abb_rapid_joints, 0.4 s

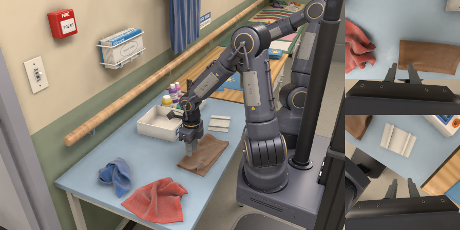R joints -31 -2 -41 119 -25 61 -43, 323 -317 182, 0 0 -100, 71 -71 0, 28. L joints -59 32 -57 124 11 40 -2, 351 161 101, 0 -1 -100, 0 -100 1, 31. Torso joints 450. Base. Camera -128 1002 830, 48 -72 -50, -84 -53 -4
T_ROB_R: MoveAbsJ [-30.6,-2.2,-40.6,119.2,-24.6,61.2,-43.3], vmax, fine, tool0;
T_ROB_R: g_MoveTo 27.6;
T_ROB_L: MoveAbsJ [-59.4,31.9,-57.4,124.3,10.7,39.8,-2.4], vmax, fine, tool0;
T_ROB_L: g_MoveTo 31.2;
Set_torso [450.4];
Set_base [0.0,0.0,0.0];

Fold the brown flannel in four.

T_ROB_L: MoveAbsJ [-58.3,32.6,-56.4,124.4,11.2,38.9,-3.0], vmax, fine, tool0;
